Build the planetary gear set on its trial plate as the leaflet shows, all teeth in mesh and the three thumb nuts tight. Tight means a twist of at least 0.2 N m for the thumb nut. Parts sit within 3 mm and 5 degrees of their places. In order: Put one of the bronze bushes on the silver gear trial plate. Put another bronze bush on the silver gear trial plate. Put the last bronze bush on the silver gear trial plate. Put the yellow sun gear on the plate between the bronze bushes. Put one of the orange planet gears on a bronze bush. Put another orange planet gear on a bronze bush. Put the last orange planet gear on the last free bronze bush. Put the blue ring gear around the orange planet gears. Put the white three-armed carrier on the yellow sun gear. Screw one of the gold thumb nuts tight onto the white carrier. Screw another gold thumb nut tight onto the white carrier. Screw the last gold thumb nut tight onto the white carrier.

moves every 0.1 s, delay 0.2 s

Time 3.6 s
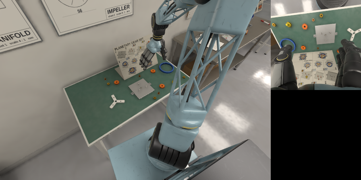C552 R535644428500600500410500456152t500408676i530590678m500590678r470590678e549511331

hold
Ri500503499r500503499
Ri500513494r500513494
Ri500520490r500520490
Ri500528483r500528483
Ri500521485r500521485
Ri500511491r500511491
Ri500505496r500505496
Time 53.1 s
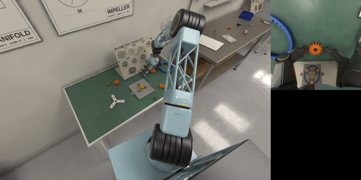C552 R546711474500600500414500449057t500459676i530625657m500540678r470625657e557564388

hold
R501501499
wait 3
R500501499500500500500t500503500m500497500
Rt500505500m500495500
hold
Rt500505500m500495500
Rt500505500m500495500
Rt500505500m500495500
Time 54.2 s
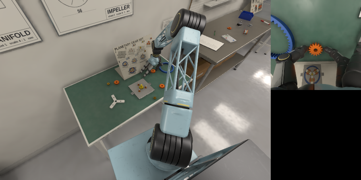C552 R546711474500600501414500449052t500461676i530625657m500537678r470625657e558564388

Rt500505500m500495500
Rt500501500m500498500
Rt500504499i500497502m500493498r500497503
Rt500507498i500493506m500489497r500493506
R500500499t500508498i500493506m500488497r500493506
R500497499t500508498i500492506m500488497r500492506
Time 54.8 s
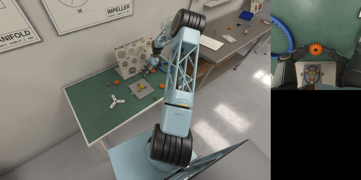C552 R546710474500600501414500449045t500465676i530624658m500533678r470624657e558564388

R500491499i500492506r500492506
R500485500t500508498i500492506r500492506
R497479497i500492505r500492505
R494476493500501500500i500492505r500492505
R490474487i500492505r500492505
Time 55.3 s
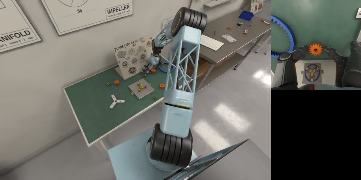C552 R546707474500600501414500449043t500466676i530612667m500532678r470612667e558562386

R485474481500502500500i500492505r500492505
R479476474499502500500
R473479468499503500500
R469483463499503500500
R468487460499503500500
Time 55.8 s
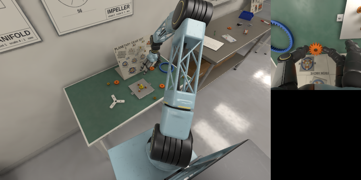C552 R540694466500600501412500452043t500466676i530600674m500532678r470601674e554549378

R468492459499503500500
R468496460499503500500
R469499462499503500500
R471501465500503500500
R475505469500503501500
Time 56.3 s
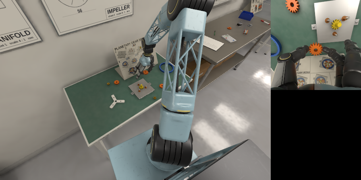C552 R523689445500600501410501457043t500466676i530599675m500532678r470599675e544535368

R479507474499502501500
R485510481499501500500
R489513488
R494513493
R498511497
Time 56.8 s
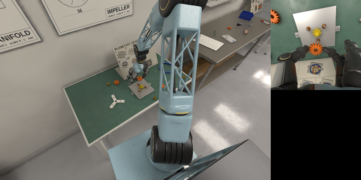C552 R511691431500600501408500461043t500466676i530599675m500532678r470599675e536530363

R500507499
hold
hold
hold
R501505500500501500500
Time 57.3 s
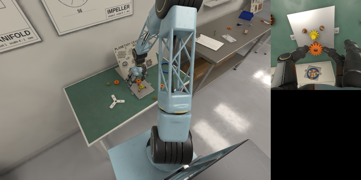C552 R509696428500600501408500461043t500466676i530599675m500532678r470599675e535532365

R501510500
R501512500501501500500
R500510500
R500509499
R500507500
R500505500
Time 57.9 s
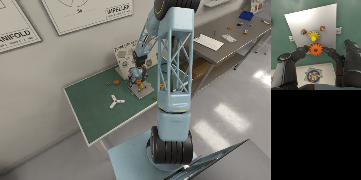C552 R509700428500600501407501462043t500466676i530599675m500532678r470599675e534535368

R500503500
R500504500
R500504500
R500504500
R500504500
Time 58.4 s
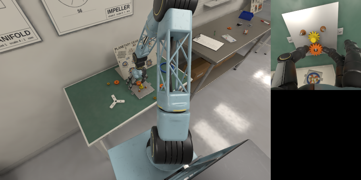C552 R509703428500600501407501462043t500466676i530599675m500532678r470599675e533536370

R500505500
R500506500
R500506500
R500505500
hold
